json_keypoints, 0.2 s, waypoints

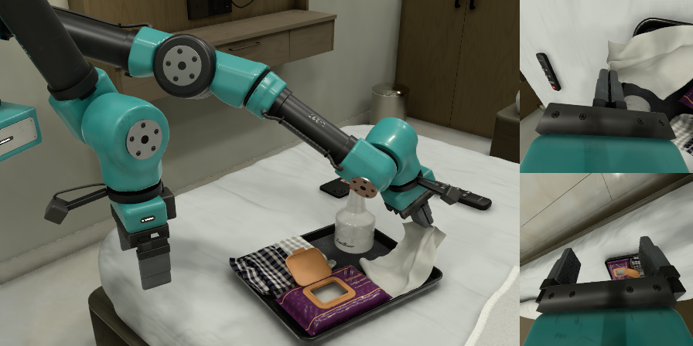R 573 0 734, 0 0 -100, -80 60 0, 94. L 875 481 610, 34 31 -89, -53 -72 -45, 2. Camera 999 -498 1170, -40 81 -44, 90 43 -2
{"right": {"points": [573.3, 0.3, 854.5, 619.0, -33.8, 734.4, 527.6, 34.3, 734.5]}, "left": {"points": [833.9, 443.6, 716.0, 869.0, 473.3, 604.6, 880.3, 488.8, 614.4]}}

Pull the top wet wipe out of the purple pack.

{"right": {"points": [573.3, 0.2, 854.5, 619.0, -33.9, 734.5, 527.6, 34.3, 734.5]}, "left": {"points": [833.9, 443.6, 715.9, 869.1, 473.4, 604.6, 880.4, 488.9, 614.4]}}
